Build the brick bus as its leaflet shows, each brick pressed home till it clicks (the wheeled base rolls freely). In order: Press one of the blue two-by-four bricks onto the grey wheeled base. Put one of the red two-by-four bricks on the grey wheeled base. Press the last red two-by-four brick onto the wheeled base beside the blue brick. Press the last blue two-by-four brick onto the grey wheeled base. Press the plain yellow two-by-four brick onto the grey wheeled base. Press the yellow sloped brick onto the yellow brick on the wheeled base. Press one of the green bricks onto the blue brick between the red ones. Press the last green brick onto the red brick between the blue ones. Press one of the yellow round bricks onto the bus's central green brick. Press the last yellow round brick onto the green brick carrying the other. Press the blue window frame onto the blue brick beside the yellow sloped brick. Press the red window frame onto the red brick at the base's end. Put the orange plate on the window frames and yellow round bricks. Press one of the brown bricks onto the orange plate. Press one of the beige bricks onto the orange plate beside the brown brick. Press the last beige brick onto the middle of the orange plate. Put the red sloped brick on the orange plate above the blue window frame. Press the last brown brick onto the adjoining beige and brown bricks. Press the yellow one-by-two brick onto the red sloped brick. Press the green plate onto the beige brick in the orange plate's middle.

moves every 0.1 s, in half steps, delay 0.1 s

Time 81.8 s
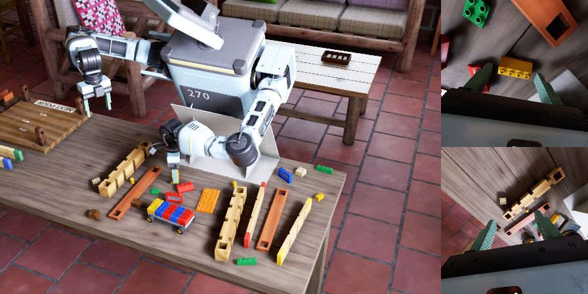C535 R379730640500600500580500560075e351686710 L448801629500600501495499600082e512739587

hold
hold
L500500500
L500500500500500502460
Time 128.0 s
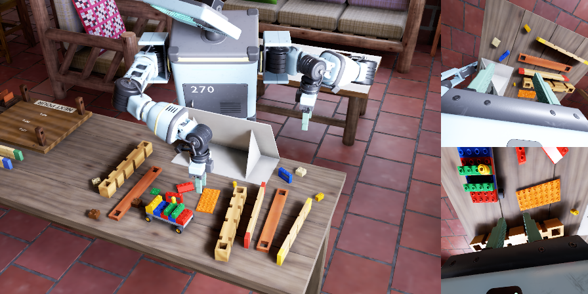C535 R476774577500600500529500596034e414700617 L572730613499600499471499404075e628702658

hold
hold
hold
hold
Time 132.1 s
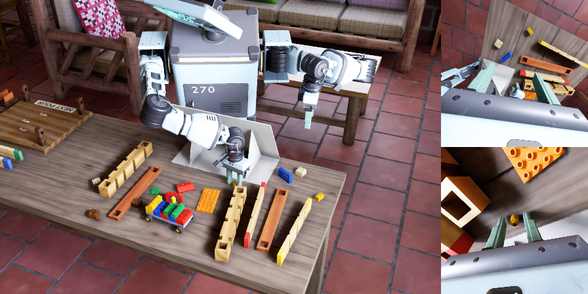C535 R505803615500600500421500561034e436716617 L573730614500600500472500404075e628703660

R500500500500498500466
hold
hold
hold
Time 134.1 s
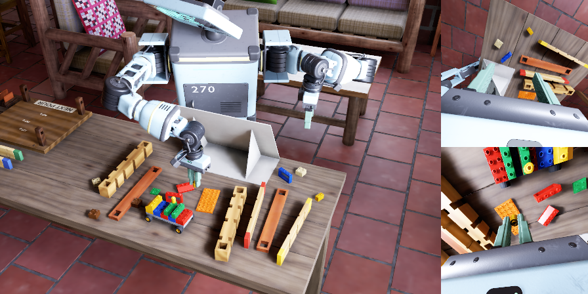C535 R466775583500600500416500554014e402699619 L573730614499600500472499404075e628702660

R420512432500496502500
R429522439500496502500
R441528451500496500500e494516501
R459524467500496500500
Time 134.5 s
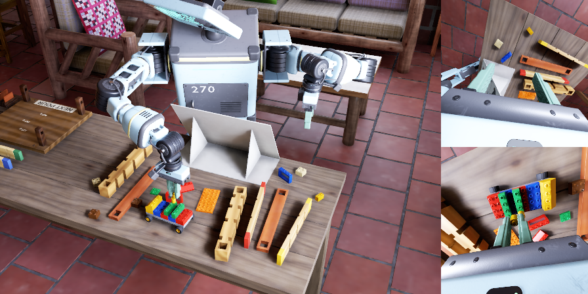C535 R449777569500600500414500551014e397703621 L573730614499600500472500404075e628702660

R477518480
R491512490
R498508498
R500504500
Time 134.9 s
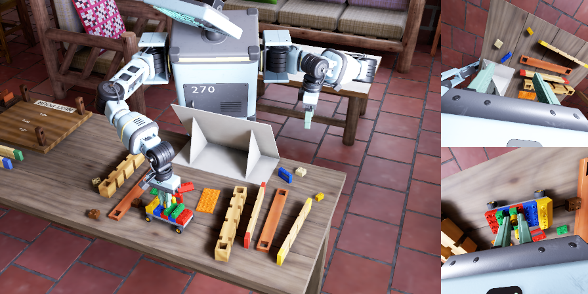C535 R443781564500600500413500549014e397705621 L573730614500600500472500404075e628703660

hold
hold
hold
R500504498498500500500
R501510496
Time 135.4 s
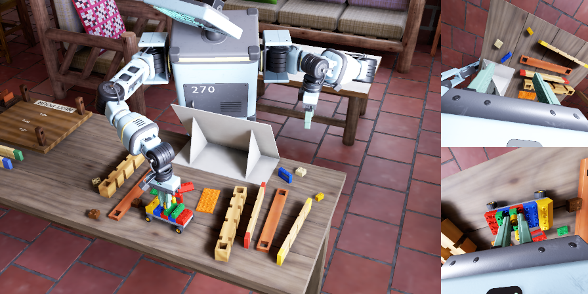C535 R443782564500600500413500549014e397705621 L573730614499600500472500404075e628703660

R500510498498500498500
R502508500
R502508502
R504508503
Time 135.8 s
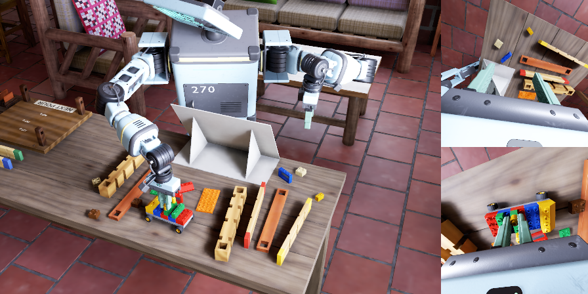C535 R443783564501600499413502549014e396706621 L573730614499600500472500404075e628703660

R502508502
R502508502
R499510504
R499514504
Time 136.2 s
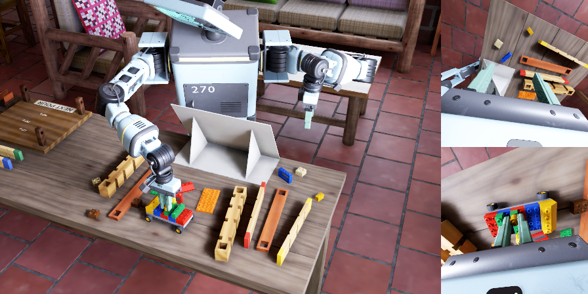C535 R443784564501600498413502549014e396707621 L573730614499600500472500404075e628703660

R499514504
R501514504
hold
hold
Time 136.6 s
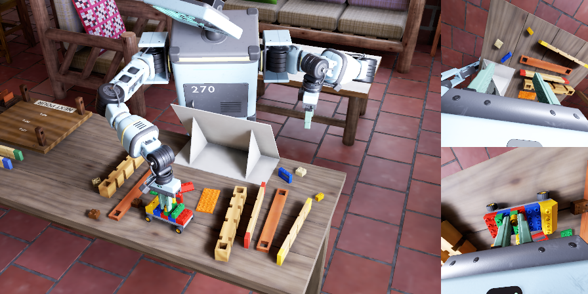C535 R443785564501600498413502549014e396707621 L573730614499600500472500404075e628703660

hold
hold
R500508502
R500502500500500500500
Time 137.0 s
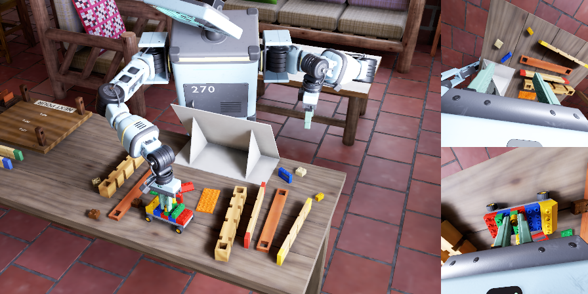C535 R443785564501600498413502549014e396707621 L573730614499600500472500404075e628703660

hold
R500500500498500500512
hold
hold
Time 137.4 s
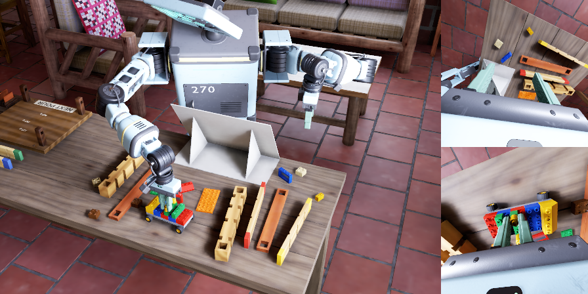C535 R443785564501600498413502549022e396707621 L573730614499600500472500404075e628703660

hold
hold
R500492500
R500480500500500500508
R500464500
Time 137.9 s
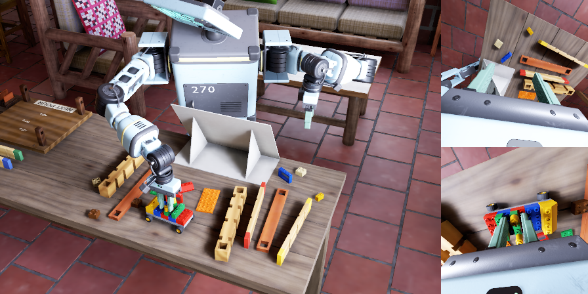C535 R443785564501600497413502549026e396707621 L573730614499600500472500404075e628703660

R498456500
R498458500e498472502
R500466500
R502480500
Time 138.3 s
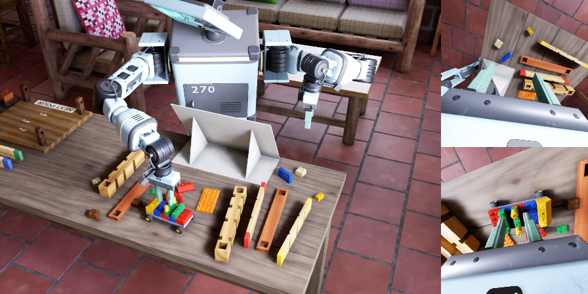C535 R443776564501600497413503549034e395702622 L573730614499600500472500404075e628702660

hold
hold
R498500500
hold
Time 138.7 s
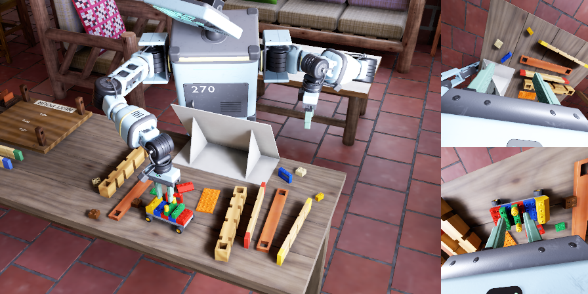C535 R443774564501600497413503549034e395701622 L573730614500600500472500404075e628702661

hold
B500501501
B501506504
B502512508
B502519512
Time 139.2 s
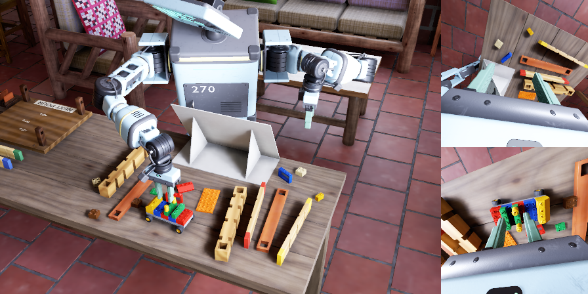C535 R444774564502600497413503549034e396701622 L574730614500600500473500404075e629702661

B503524516
B504529520
B504532522
B504534523
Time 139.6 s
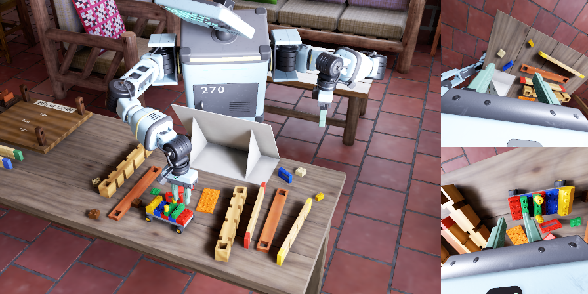C535 R461774561502600498411503545034e410701616 L588730617500600500477500403075e641702666

B504535524
B504535524
R500500500 B504534523
B504532522
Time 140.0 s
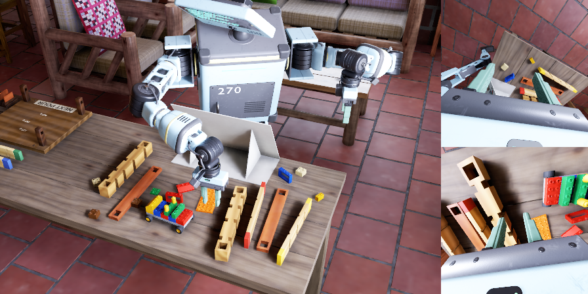C535 R487774557502600498408502538034e432701609 L610730622500600500484500401075e659702675

B503528519
B503523516
B502517512
B501511508
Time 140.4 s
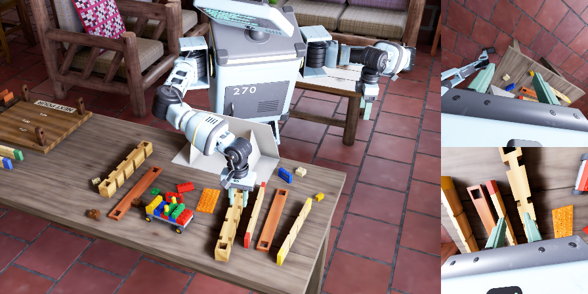C535 R508774555502600498406502533034e450701604 L627730627499600500490500401075e673702683

hold
hold
hold
hold
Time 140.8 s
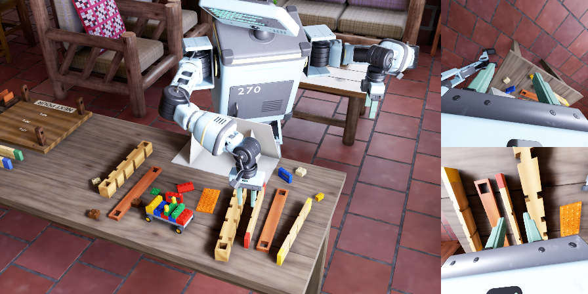C535 R513774555502600498405502532034e454701603 L631730629499600500491500400075e676702685

hold
hold
hold
hold
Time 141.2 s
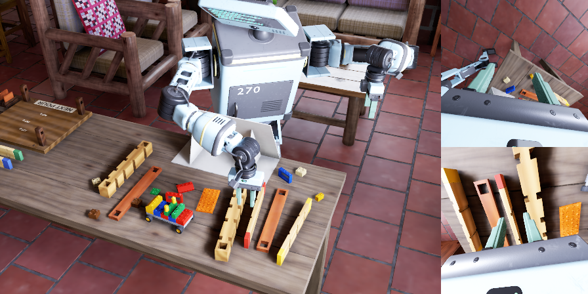C535 R513774555502600498405502532034e454701603 L631730629500600500491500400075e676702685

R506502511502496500500
R514504525504492503500
R527510543507484505500
R538514561511478508500
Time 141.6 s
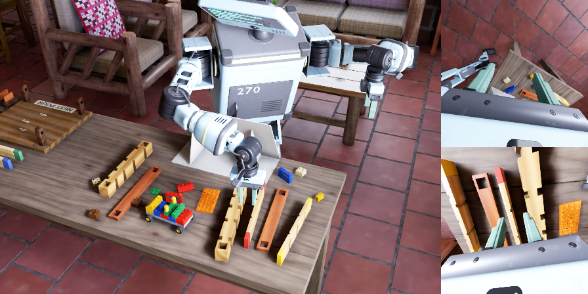C535 R514774558501600499404502529034e455701603 L631730629500600500491500400075e676702685

R551516580515472509500
R556516591519468509500e548504494
R559518593519466507500e554506495
R559518593519468507500e553512497
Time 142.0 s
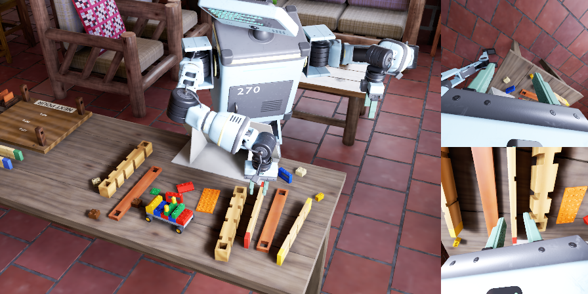C535 R526778576494599511400493506034e462702602 L631730629500600500491500400075e676702685

R559518595521468506500e559520498
R557518595523468506500e563522501
R557516593522468504500e562524505
R559518593522468502500e568528507
